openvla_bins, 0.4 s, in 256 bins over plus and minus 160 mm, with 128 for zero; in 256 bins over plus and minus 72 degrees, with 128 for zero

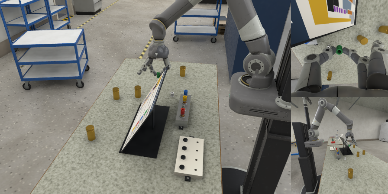R 74 -140 1456, 1 85 53, -94 -17 28, 16, tips 0 -21 175, 30 106 171, 0 18 178, -30 95 176. Base. Camera 854, -2 -84 -54

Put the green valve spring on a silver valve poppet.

201 135 120 128 133 131 2 128 128 128 128 128 128 128 128 128 128 128 128 128 128 128
